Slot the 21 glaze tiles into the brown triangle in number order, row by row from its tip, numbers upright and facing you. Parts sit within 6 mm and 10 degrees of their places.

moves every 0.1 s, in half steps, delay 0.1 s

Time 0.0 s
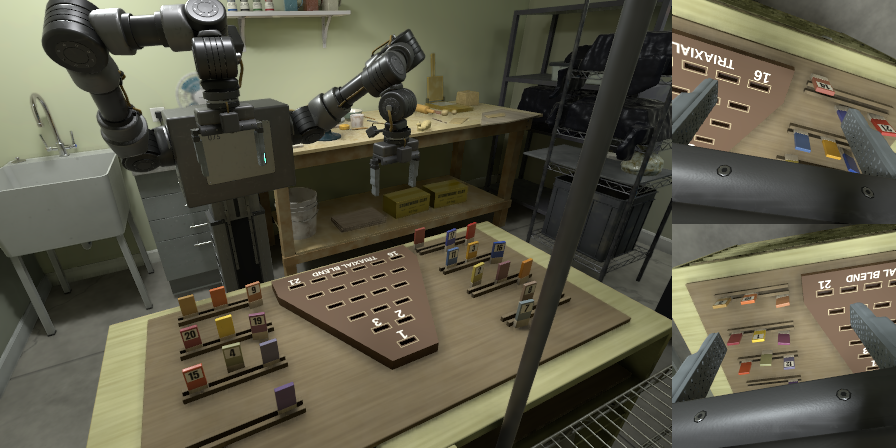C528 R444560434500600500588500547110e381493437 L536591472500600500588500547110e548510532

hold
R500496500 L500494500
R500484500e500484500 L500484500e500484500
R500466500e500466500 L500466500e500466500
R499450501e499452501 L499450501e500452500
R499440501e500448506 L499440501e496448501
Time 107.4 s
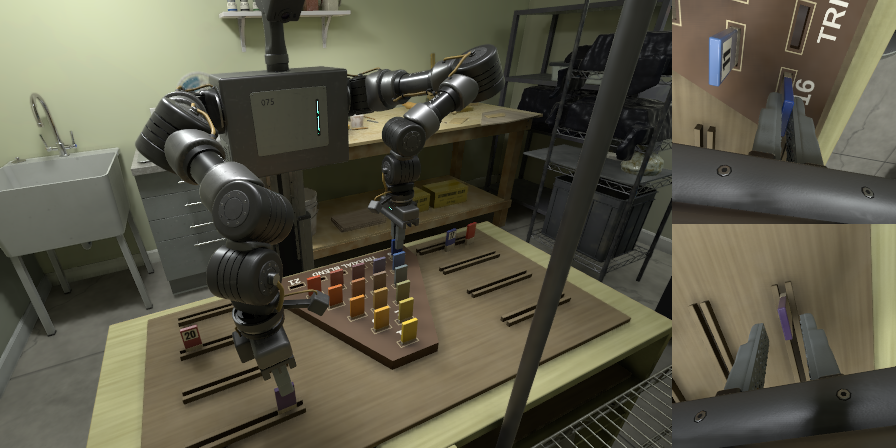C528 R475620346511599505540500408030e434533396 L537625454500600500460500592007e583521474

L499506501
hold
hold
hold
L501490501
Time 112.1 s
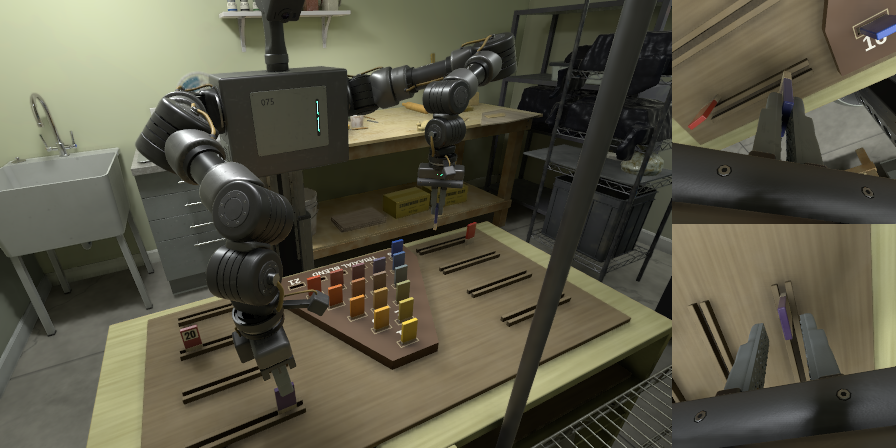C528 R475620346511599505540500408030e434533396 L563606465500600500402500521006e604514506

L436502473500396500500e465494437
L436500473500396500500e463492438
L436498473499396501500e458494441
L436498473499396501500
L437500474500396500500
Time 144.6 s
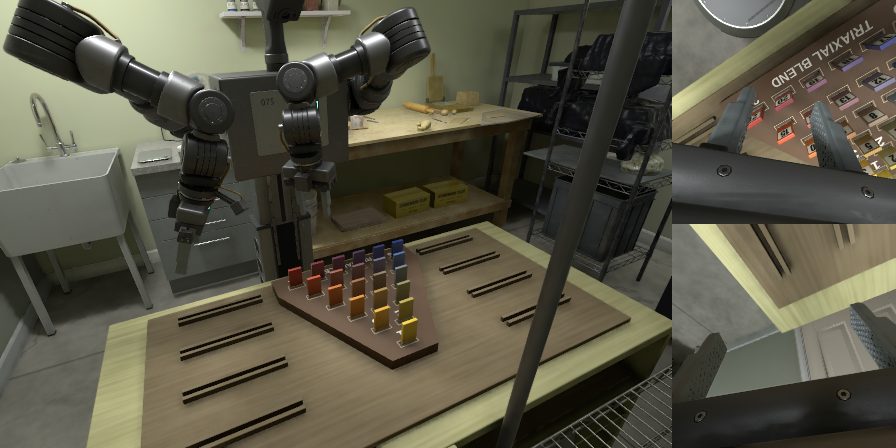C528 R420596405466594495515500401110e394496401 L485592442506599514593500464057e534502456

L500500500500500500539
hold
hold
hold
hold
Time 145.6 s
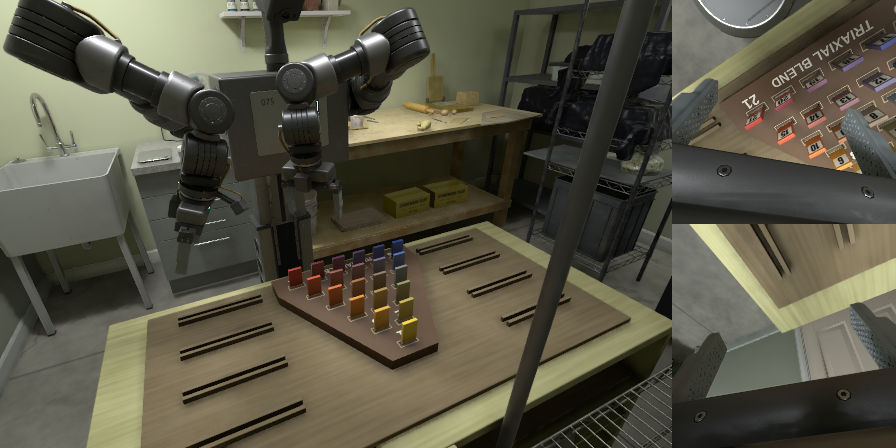C528 R420596405466594495515500401110e394496401 L485592442506599514593500464110e534502456

hold
hold
hold
hold
hold
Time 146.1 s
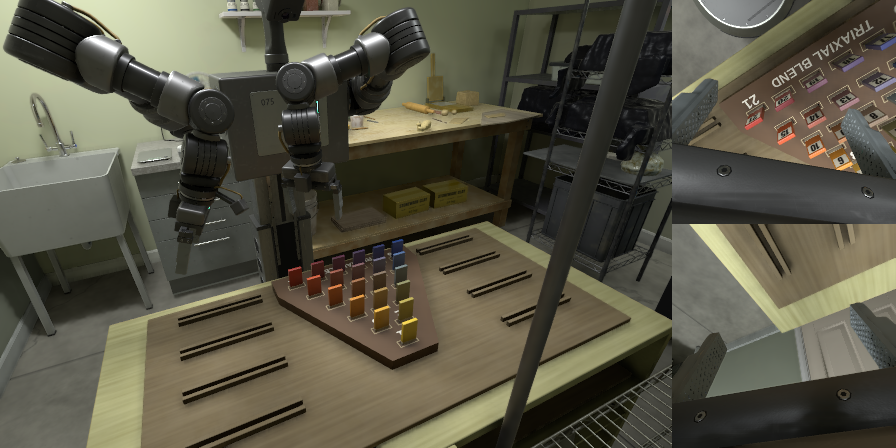C528 R420596405466594495515500401110e394496401 L485592442506599514593500464110e534502456

done
